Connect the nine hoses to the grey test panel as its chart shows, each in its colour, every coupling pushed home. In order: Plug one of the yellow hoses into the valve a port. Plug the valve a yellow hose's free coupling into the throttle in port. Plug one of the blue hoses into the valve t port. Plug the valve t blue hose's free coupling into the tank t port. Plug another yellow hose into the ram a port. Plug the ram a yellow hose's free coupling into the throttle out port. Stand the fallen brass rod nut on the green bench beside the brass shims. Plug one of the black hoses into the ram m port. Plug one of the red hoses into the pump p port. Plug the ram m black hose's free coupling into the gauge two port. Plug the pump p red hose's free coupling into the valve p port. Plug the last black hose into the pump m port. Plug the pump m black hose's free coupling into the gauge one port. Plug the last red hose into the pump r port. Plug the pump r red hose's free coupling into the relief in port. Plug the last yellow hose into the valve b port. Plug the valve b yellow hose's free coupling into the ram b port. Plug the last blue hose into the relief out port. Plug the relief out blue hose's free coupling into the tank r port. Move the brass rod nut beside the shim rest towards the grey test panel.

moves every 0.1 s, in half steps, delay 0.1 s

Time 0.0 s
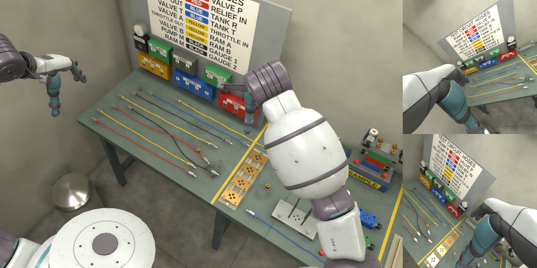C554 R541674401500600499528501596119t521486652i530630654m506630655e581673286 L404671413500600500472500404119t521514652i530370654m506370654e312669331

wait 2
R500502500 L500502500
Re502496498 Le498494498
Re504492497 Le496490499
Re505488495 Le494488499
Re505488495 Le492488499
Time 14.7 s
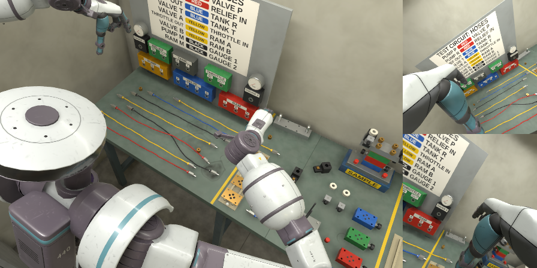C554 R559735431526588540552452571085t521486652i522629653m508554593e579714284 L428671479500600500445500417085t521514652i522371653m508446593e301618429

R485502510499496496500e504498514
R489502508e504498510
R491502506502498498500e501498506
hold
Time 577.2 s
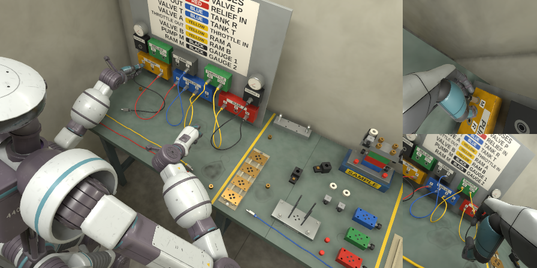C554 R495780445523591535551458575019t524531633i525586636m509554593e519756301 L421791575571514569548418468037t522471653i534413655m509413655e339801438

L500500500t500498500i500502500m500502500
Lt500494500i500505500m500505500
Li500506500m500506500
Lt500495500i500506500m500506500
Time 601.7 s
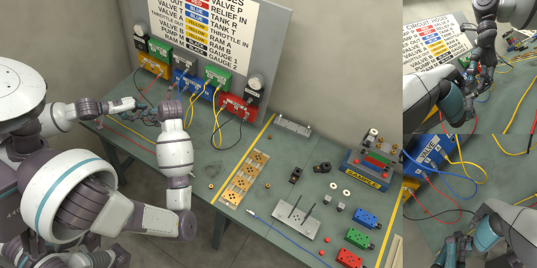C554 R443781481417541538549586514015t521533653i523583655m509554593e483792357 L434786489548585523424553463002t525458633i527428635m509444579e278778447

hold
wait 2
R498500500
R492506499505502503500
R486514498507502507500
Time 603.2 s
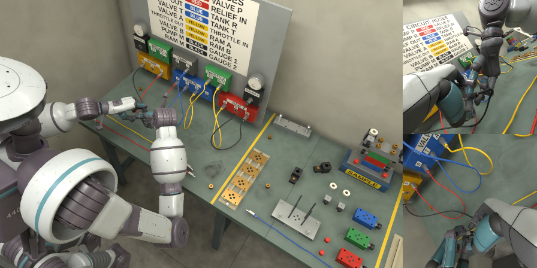C554 R435786482415533542544588520015t521533653i523583655m508554593e476797352 L434786489548585523424553463002t524458633i527428635m509444579e278778447

Rt500502500i500498500 Li502510495
Rt500504500i500496500m501500500
Ri500496500
Rt500504500i501495500
Rt500503500i501495500
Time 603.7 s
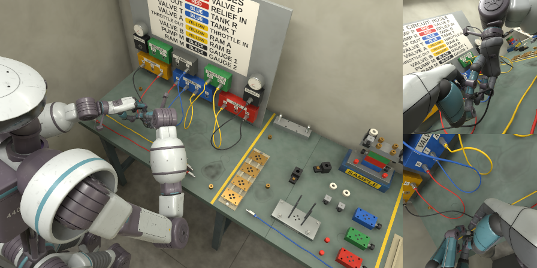C554 R435786482416533542544588520011t522536653i523581655m508554593e476797352 L434786489548585523424553463002t525458633i528429635m509444579e278778447

Rt500503500i501495500
Rt500503500i500496500
Rt500504500i500496500
Rt500504500i499500500
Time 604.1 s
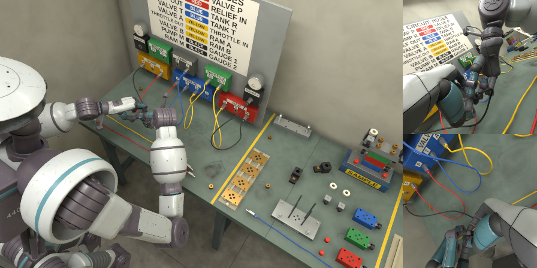C554 R435786482415533542544588520005t522539653i524575655m509554593e476797352 L434786489548585523424553463002t525458633i528429635m509444579e278778447

Rt500502500i500501500
Rt500507498i501492498m500500499
Rt501515495i503482494m500499496
Rt502523492i504475491
Rt502523492m500500496
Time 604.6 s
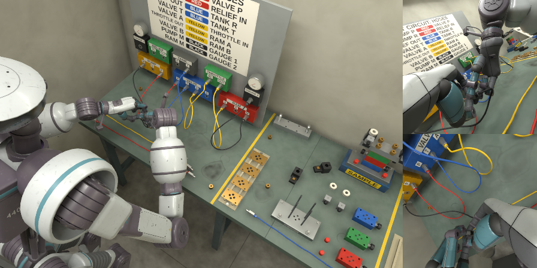C554 R435786482415533542544588520001t522542653i524572655m509554591e476797352 L434786489548585523424553463002t525458633i528429635m509444579e278778447

Ri504477491m500500496
Rm500500496
Rt502523492i504477491m500500496
hold
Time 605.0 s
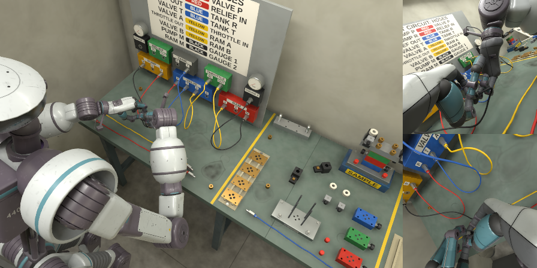C554 R435786482415533542544588520001t522542653i524572655m509554586e476797352 L434786489548585523424553463002t525458633i528429635m509444579e278778447

Rm500500496
hold
Rm500500496 Lt503491497i501510494
Le511518482
Rm500501497 Le520536458
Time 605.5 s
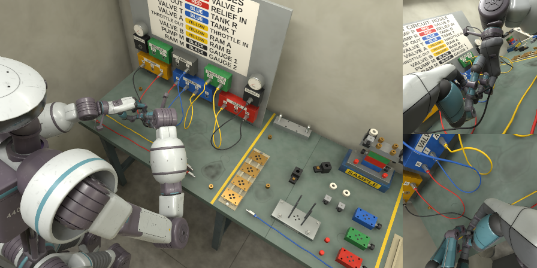C554 R435786482415533542544588520001t522542653i524572655m509554582e476797352 L434786489548585523424553463002t525459633i528429635m509444579e278778447

Le526544447
R500498500 Le531544442
Le535544442
Le537542439
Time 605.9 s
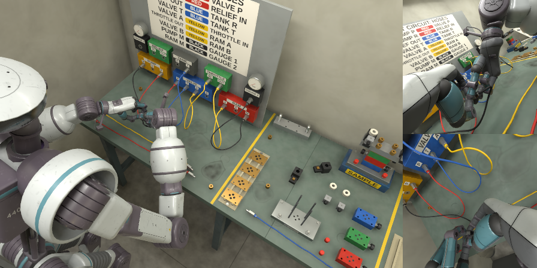C554 R435786482415533542544588520001t521542653i524572655m509556579e476797352 L434786489548585523424553463002t525459633i527429635m509444579e282786437

Le541542439
Le545540438
L500500500e549538437
Le553536437
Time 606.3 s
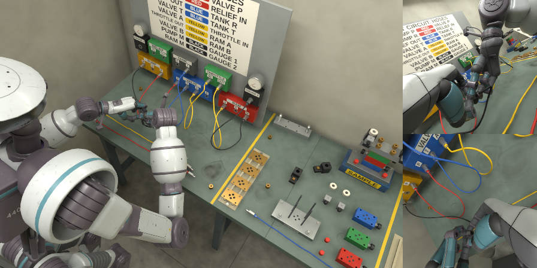C554 R435786482415533542544588520001t521542653i524572655m509556579e476797352 L434786489548585523424553463002t525459633i527429635m509444579e291795425

Le557534436
L500502502e552528445
Le531514469
hold
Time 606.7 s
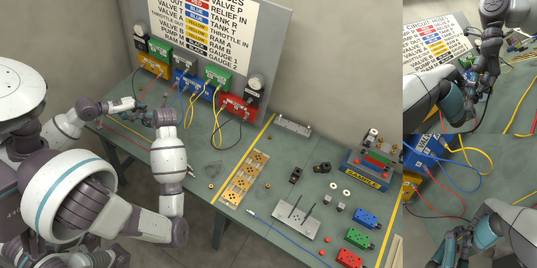C554 R435786482415533542544588520001t521542653i524572655m509556579e476797352 L434786489548585523424553463002t525459633i527429635m509444579e301802412

hold
hold
L500500500
Lt501494498i501507496
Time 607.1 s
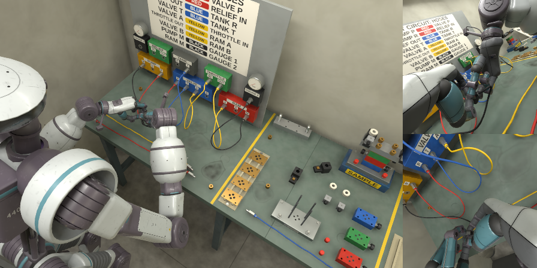C554 R435786482415533542544588520001t521542653i524572655m509556579e476797352 L434786489548585523424553463002t525459633i527429635m509444579e303802411

Lt500498499i500502499
Lt500501500i500499500
hold
Lt500501500i500499500
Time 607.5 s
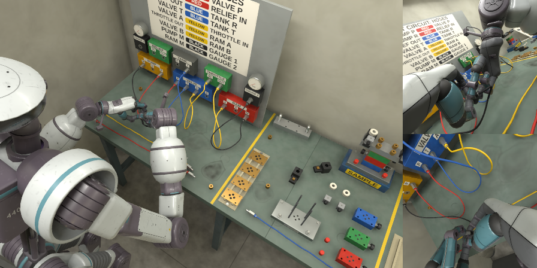C554 R435786482415533542544588520001t521542653i524572655m509556579e476797352 L434786489548585523424553463003t525460633i527428635m509444579e303802411

Lt501501500i500499500
Lt500504500i499496500
Lt500508500i499490500m500501505
L499500504t499511500i498487499m500502509
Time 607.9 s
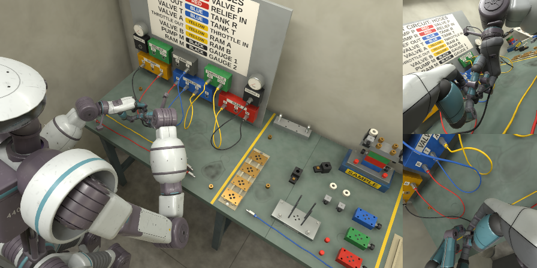C554 R435786482415533542544588520001t521542653i524572655m509555579e476797352 L434786489548585523424553463007t525463633i527425635m509444579e303802411

L489494518t499510501i498488500m500502509
L477482534t499509502i499490500m500500508
R500500500 L467466548t497509507i498491504m500499505
L458452553500498500500t496510513i497490510m500499504
